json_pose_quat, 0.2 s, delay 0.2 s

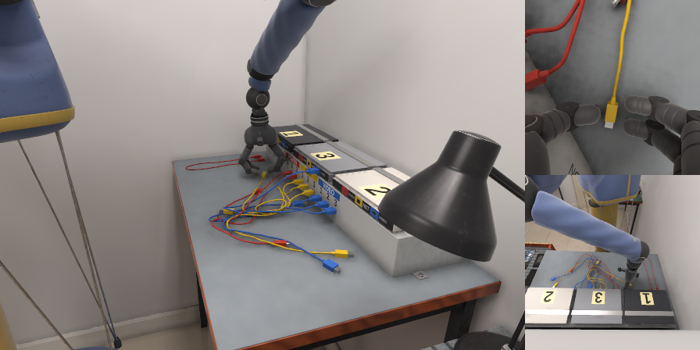R 718 -221 20, 8 0 -100, -64 77 -5, 27, tips 0 -26 158, 15 23 160, -15 24 160. Camera -112 -1038 464, 66 66 -36, 70 -71 -1
{"arm": {"position": [0.718, -0.221, 0.020], "rotation": [0.041, -0.341, 0.939, -0.012], "gripper": 0.027, "thumb": [0.000, -0.026, 0.158], "index": [0.015, 0.023, 0.160], "middle": [-0.015, 0.024, 0.160]}}

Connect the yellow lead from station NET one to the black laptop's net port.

{"arm": {"position": [0.718, -0.222, 0.006], "rotation": [0.040, -0.350, 0.936, -0.009], "gripper": 0.028}}
